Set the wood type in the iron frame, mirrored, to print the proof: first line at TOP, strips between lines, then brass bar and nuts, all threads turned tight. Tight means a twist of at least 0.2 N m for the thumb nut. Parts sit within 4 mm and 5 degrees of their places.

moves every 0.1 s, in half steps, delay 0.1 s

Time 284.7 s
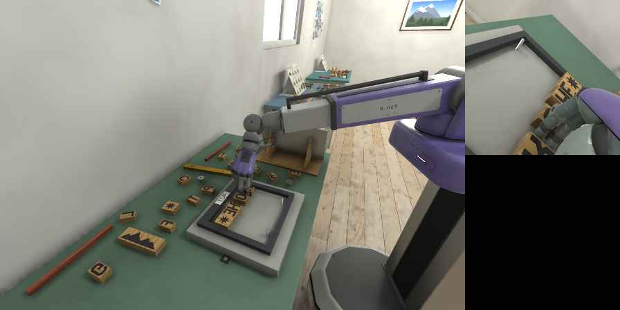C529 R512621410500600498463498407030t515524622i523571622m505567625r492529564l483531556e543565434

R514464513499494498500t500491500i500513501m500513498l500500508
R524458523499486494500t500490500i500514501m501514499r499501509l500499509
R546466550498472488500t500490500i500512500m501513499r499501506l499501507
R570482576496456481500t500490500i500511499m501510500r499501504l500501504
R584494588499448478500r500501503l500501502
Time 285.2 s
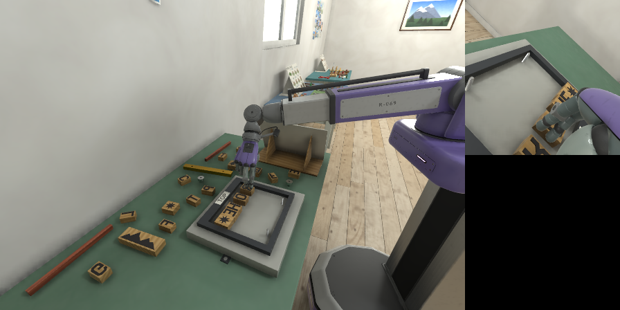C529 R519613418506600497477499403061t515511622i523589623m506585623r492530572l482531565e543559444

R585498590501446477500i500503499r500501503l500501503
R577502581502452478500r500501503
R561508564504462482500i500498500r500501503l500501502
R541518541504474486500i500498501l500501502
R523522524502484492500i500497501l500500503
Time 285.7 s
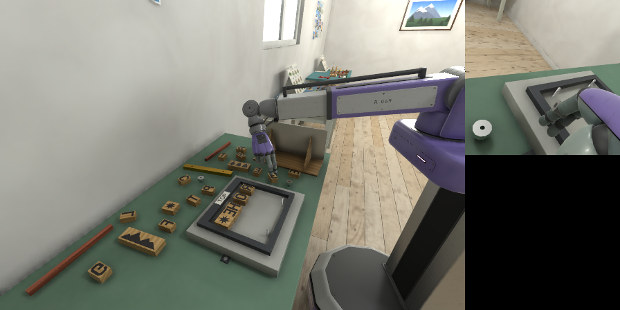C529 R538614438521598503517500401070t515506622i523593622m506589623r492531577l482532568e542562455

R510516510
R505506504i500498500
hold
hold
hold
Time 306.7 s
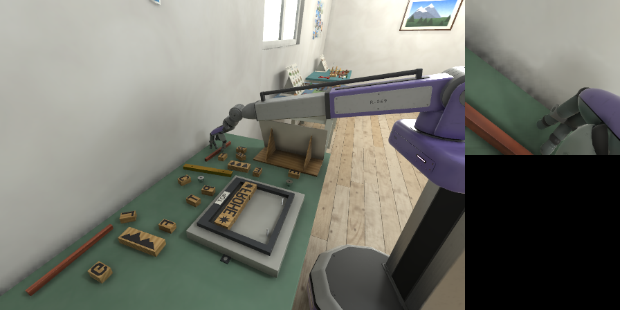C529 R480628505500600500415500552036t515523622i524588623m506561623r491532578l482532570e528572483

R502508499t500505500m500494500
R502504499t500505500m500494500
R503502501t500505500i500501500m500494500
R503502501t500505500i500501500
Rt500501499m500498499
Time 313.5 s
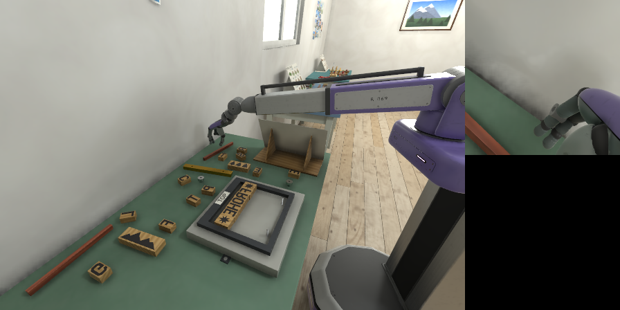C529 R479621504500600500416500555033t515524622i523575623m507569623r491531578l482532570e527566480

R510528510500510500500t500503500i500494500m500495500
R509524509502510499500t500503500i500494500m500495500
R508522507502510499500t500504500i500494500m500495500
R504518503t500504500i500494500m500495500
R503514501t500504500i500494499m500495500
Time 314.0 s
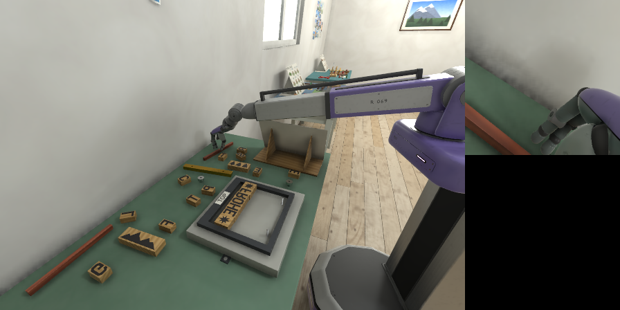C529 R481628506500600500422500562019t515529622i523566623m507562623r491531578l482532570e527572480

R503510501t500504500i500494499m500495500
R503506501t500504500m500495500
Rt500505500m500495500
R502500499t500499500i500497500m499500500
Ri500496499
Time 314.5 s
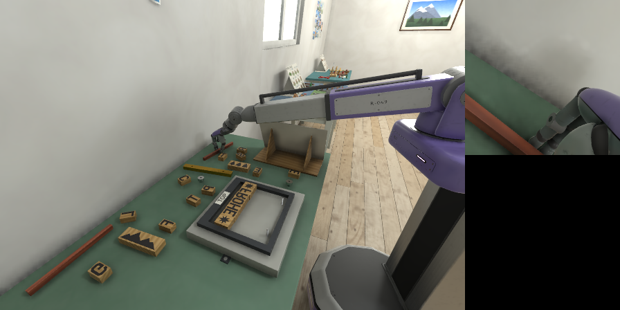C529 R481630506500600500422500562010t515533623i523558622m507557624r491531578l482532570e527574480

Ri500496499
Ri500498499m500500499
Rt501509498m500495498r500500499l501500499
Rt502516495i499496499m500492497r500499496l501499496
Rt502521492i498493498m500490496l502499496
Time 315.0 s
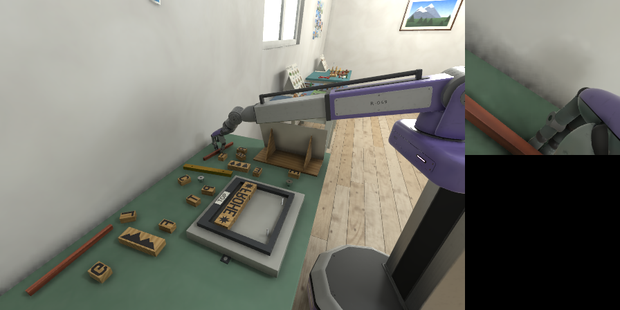C529 R481630506500600500422500562008t515533622i524557621m506556623r491531577l482532569e527574480

R500496500t502519493i498491498r500499496l502499496
R500484500m499490495r500499496l502500496
R503468498t501517493r500499496l501499496
R506446490r500499496l501499496
R509432475500498500500t502518493r500499496l501499496
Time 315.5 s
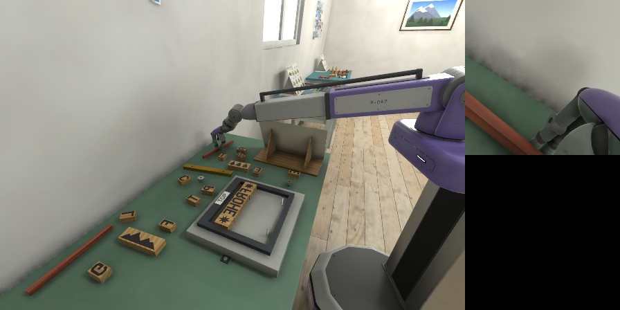C529 R481626505500600500422500562007t515534622i523556621m507556623r492530572l483531563e527571480

R517430440500496500500
R527438409500496500500r500499496l500500498
R534460385500496500500
R537480377500494500500r500500496l500501498
R538494371498494501500
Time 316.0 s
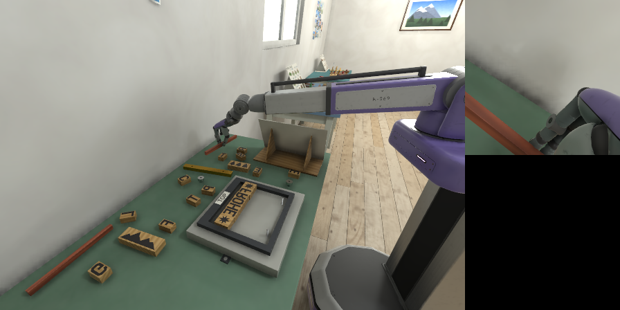C529 R488612482500600501419500559007t515534622i523556621m506556623r492528568l483530558e535558459

R538498371497494499500r500500496
R536500372499494498500
R536498372499494498500
R537498374497494499500
R536498372497494499500
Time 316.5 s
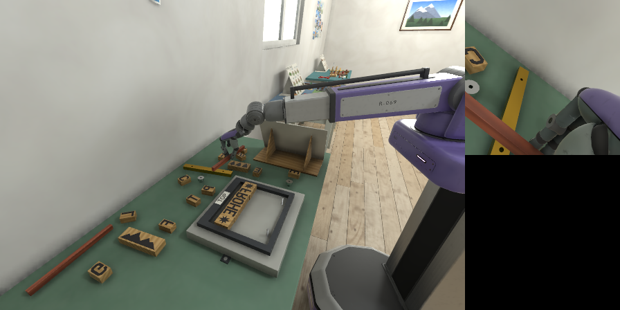C529 R497612449500600500417500555007t515534622i523556621m506556623r492528565l483531557e547557432

R536500372500494500500
R536500372500494500500
R536500372497494499500
R536500372497492499500
R537500374
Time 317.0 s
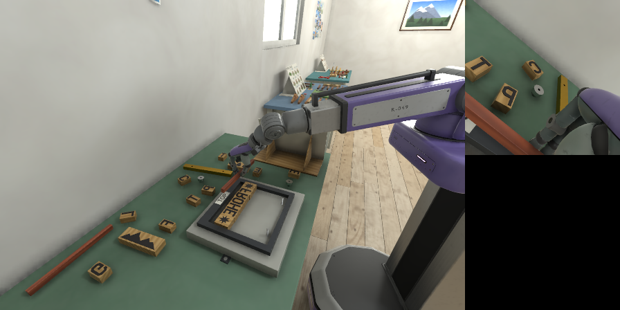C529 R506612415500600501414500550007t515534622i523556621m506556623r492528565l483531557e557557406

R537502377499494498500
R530504394497494499500
R524506416
R516510443497496499500
R510512465
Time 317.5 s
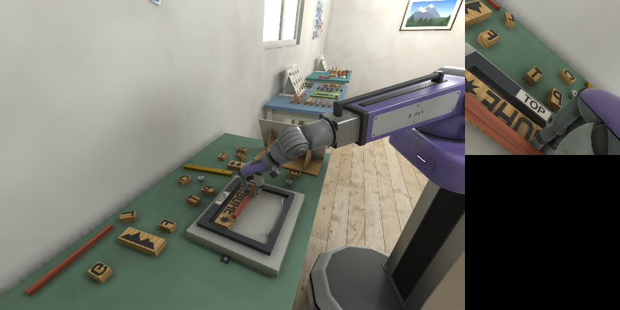C529 R513614390500600500412500547007t515534622i523556621m506556623r492528565l483531557e564558387

R505508484
hold
hold
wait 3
R502500503
R503500505
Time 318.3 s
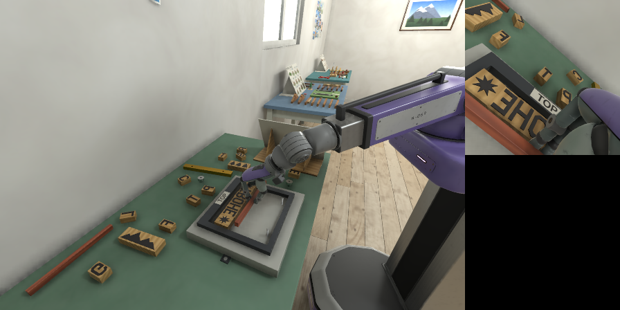C529 R514615388500600500411500546007t515534622i523556621m506556623r492528565l483531557e564559385

hold
hold
hold
R501504497504500495500
R499514494509498491500
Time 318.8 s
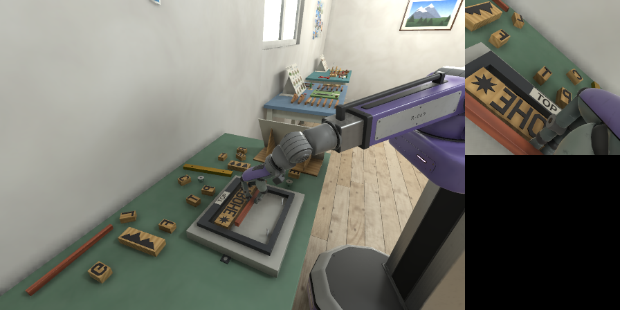C529 R514615388501600501411501546007t515534622i523556621m506556623r492528565l483531557e563559385

R499522494509498491500
R499524498506500494500
R499516498
R499506498
R501502497
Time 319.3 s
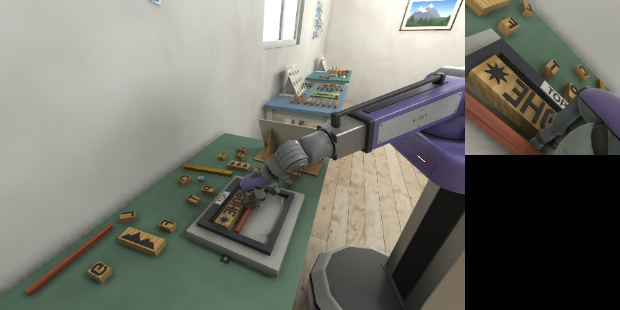C529 R513620387506600505411503546007t515534622i523556621m506556623r492528565l483531557e560563382

R502502499498500501500i499493498m499489495r500500497
R501504502495500503500
R501504502493500504500
R501506502493500504500
R502506503493500504500
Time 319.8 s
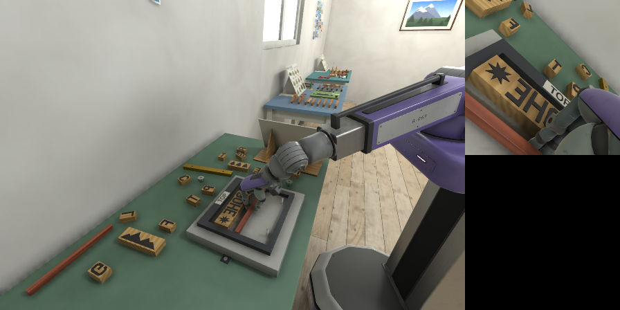C529 R513621387504600502411503546007t515534622i524556621m506556623r492528564l483531556e561564383

R502504503
R501502502497500502500
hold
hold
hold
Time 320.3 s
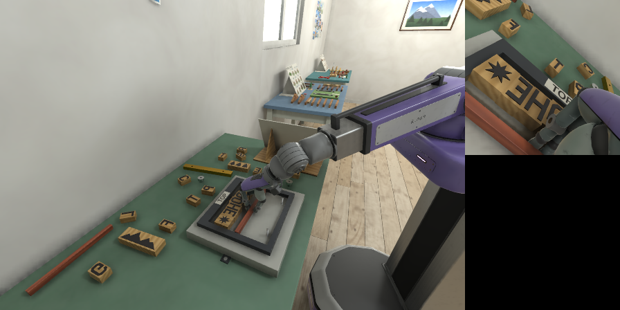C529 R514623387503600499411503546007t515534622i524556621m506556623r492528564l483531556e562565384

R503496501t501509497i499497499m499494497r500500499
Rt501500500i500501500m500499500r499500500l499500500
R501496502t500499500m500501500r499500500l500500499
Rr500500499l501500500
Rt500500499i500501500m500501499r501500500l501500500
R503496501t500500499i500501500m500501499
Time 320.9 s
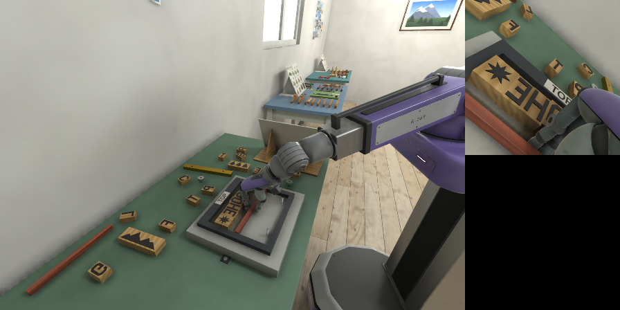C529 R514622387503600499411503546011t515531622i524557622m506557623r492528564l483531556e562565384

R503490501t500496500i500505501m500506500r500500501l500500501
R501482502501500502500t500492500i500510501m500511500r499501506l500500506
R501472502504500507500t500490500i500512501m500513500l500500510
R502464503508500514500t500490500i500513500m500512500r499503507l500500507
R497472506514500524500t500490500i500512500m500511500r500502507l499501508
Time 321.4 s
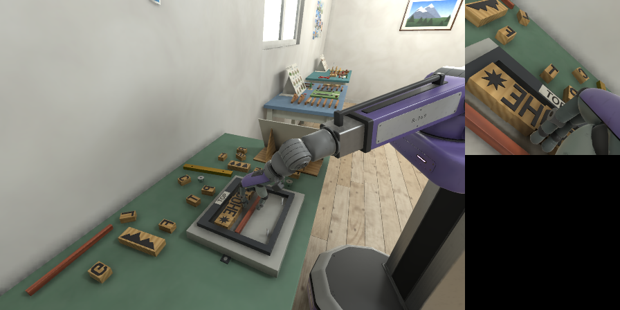C529 R513618387499600501411499546030t515523622i524568623m506569623r492529571l483531562e563563384

R491486509517500534500t500489500i500511500m500511500r500501506
R487502510517500534500t500488500i500511500m500511500l500501506
R488512511513500527500t500489500i500511500m500511500r500500502l500501503
R492522507507500517500t500494500
R496524505t500498500l500501501
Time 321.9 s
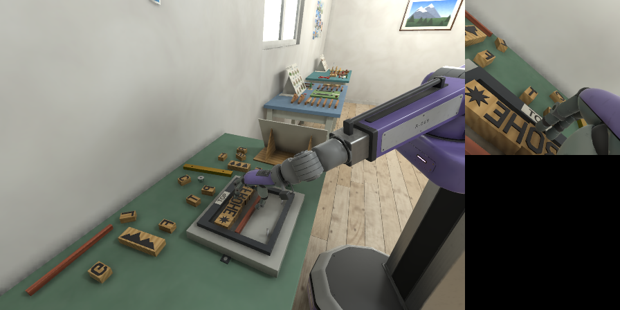C529 R510618389474596513415471544066t515506622i524587623m507587623r492531578l482532570e571570381

R489514509
R478504514t500501500
R471500518
R470500519
R470500519
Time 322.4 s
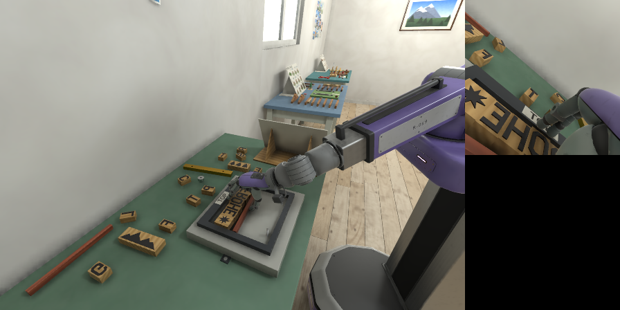C529 R504620392474596513415471544066t515507622i524588623m507588623r492531578l482532570e565572383

R472500516
R477498515
R482498512
R489500509
R494500506
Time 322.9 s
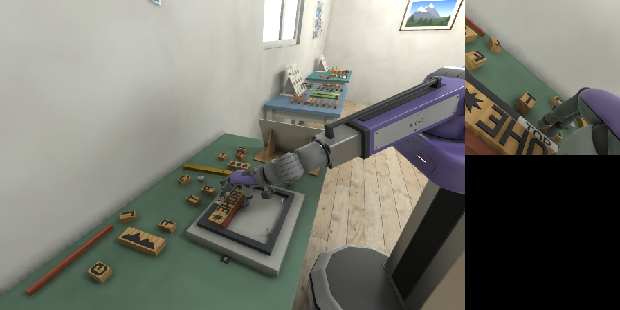C529 R499620395474596513415471544067t515507622i524588623m507588623r492531578l482532570e560572385

hold
R497500504
hold
Rt501503500
hold
R503500501i500501500m500501500
R510500497
R511492496
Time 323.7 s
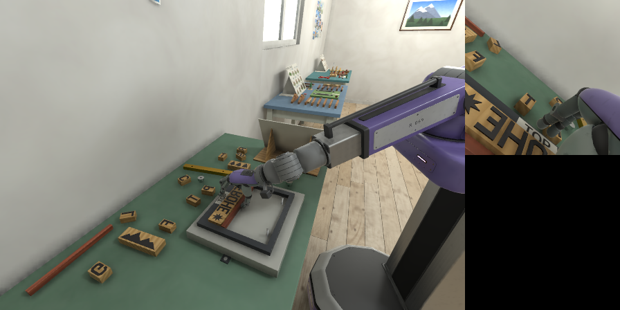C529 R499620395474596513415471544068t515506622i524589623m507589623r492531578l482532570e560572385

R510480497
R508470507499506498500t500499500
R513466523498516497500
R520470548497536495500
R532480578493558492500
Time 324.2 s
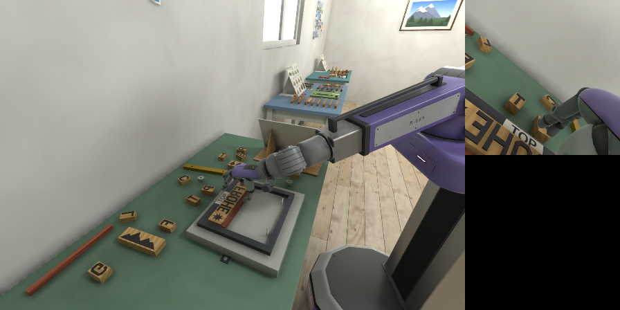C529 R502613399478596515421473555067t515507622i524589623m507589623r492531578l482532570e561566386

R541490598490574490500
R547494613487584489500
R549498617486588492500
R549498621486590492500
R550500619485588494500
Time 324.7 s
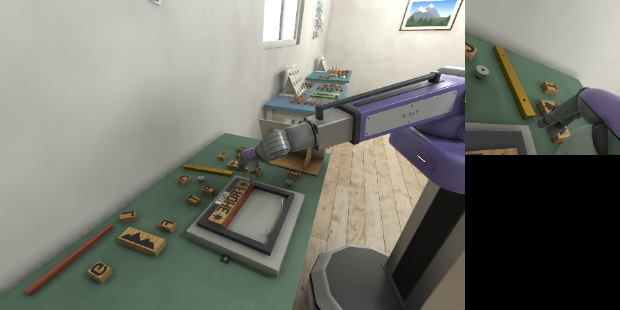C529 R514612427495599512476487596067t515507622i524589623m507589623r492531578l482532570e551561398

R549504617485588497500
R546506607486580499500
R538510589488564500500
R528514562494546501500
R518518540497530499500
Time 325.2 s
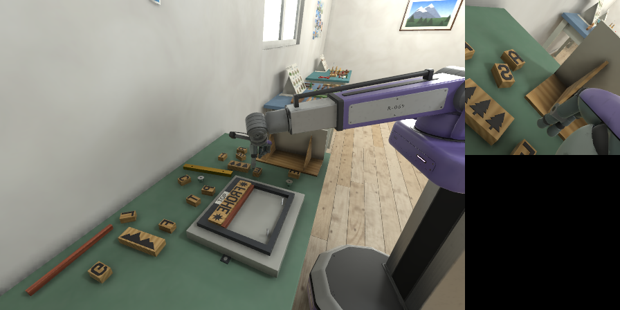C529 R524615450500600501537499593067t515507622i524589623m507589623r492531578l482532570e542560421

R510514522497516499500
R506506510
hold
hold
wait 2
R503516501t500502500m500498500
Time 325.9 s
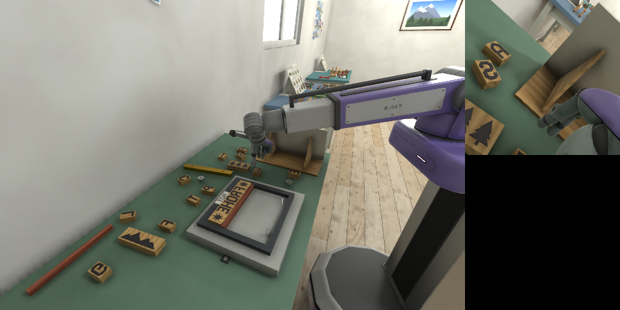C529 R526617453500600500543500590067t515507622i524589623m507589623r492531578l482532570e541561424

R504532500t500505500i500497500m500495500
R506540499
R506536499i500496500m500495500
R504530500i500495500m500495500
R503526501i500494500m500495500
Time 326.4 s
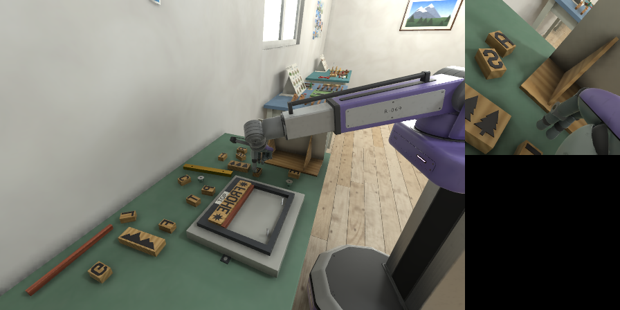C529 R526625453500600500543500590058t516511622i524585623m507583623r492531578l482532570e542569424

R500518500t499501500i500495500m500495500
R500512500t499503500i500495500m500495500
R501506502t500503500i500495500m500495500
R503504501t500504500i500495500m500495500
Rt500504500i500495500m500495500
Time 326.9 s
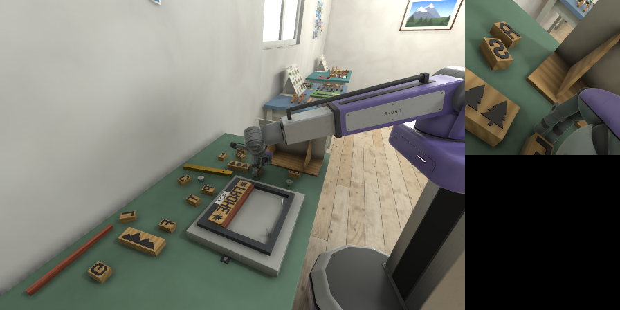C529 R526629453500600500543500590047t515514622i524577623m506576623r492531578l482532570e542572424

Ri500495500m500495500
Rt500499500i500495500m499500500
Ri500497500m500501500
Rt500508499m500496499r500500499l501500500
R501492502t501517497i499495499m500492498r500499496l501499497
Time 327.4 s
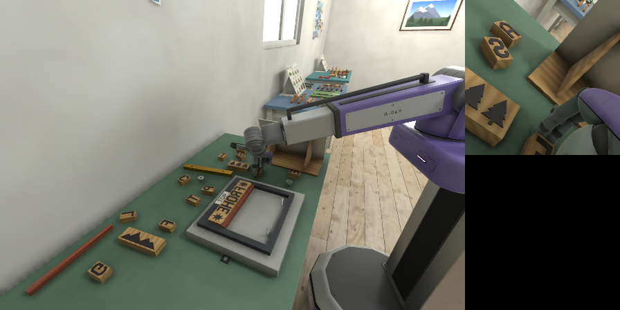C529 R526629453500600500543500590044t515514622i524572623m506574623r492531578l482532570e542572424

R501478502t502522495i499492499m500489497l502499496
R500460496500498500500t502519495r500499496
R498442488500494500500t502520496i499489499m500488497r500499496l502499496
R491434464500482500500t501519496i499489498m499488497r500499496l501499496
R483434432500464500500r500499496l501499496
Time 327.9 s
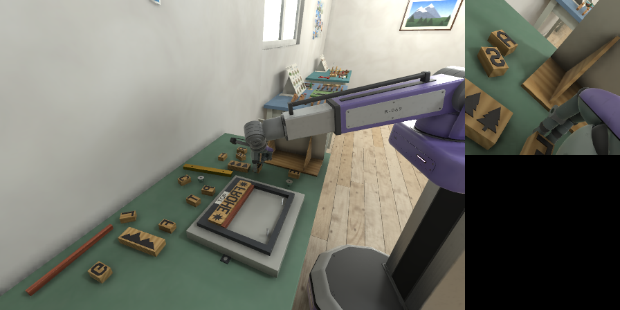C529 R526620451500600500540500591040t515517622i524572623m507572623r492530573l483531565e543563420

R476448403500450500500r500499496l501499496
R471468386501442502500i499491498r500499496l501500497
R470486380500438500500r500499496l500500497
R466496377500436500500r500499496
R466500377498436501500
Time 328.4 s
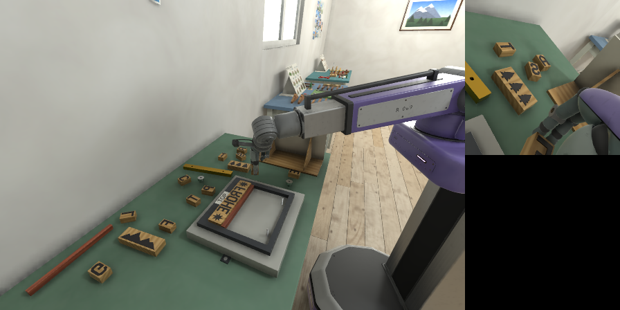C529 R519611424500600501494499600040t515517622i524572623m506572623r492528568l484530559e549557396

R468500376498436501500r500500497l500501499
R469500378498436501500
R466500377498436501500
R467500379497438499500r500501498l501500500
R467500379497436499500
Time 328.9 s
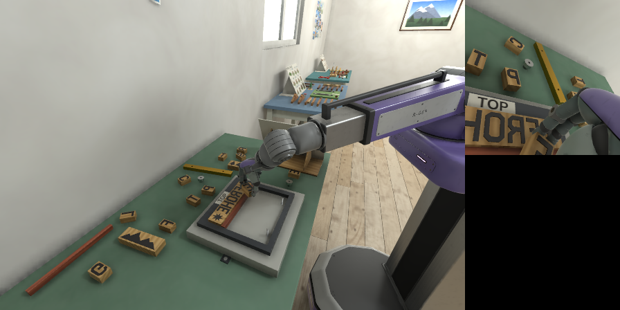C529 R510611392500600502441499581040t515517622i524572623m506572623r492528566l483531557e553557376

R470502393497442502500
R476506412497454502500
R485510435497466502500
R488512458498476501500
R494510476498486501500
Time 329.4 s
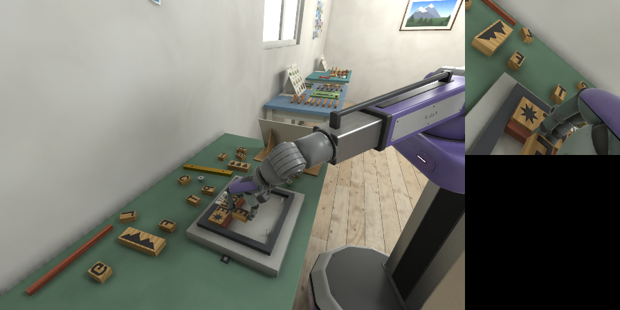C529 R503613368500600501413499550040t515517622i524572623m506572623r493529565l483531557e552558366

hold
hold
hold
R504516500499500498500
R507530496499498498500
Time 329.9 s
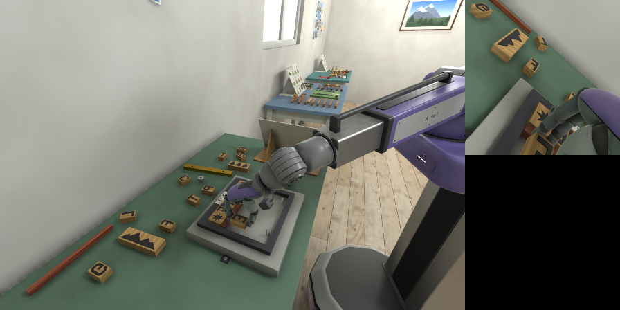C529 R503614366500600501411499546040t515517622i524572623m506572623r493529565l483531557e552560365

R505534497
R503526501
R501516502
R501506502
R502502499
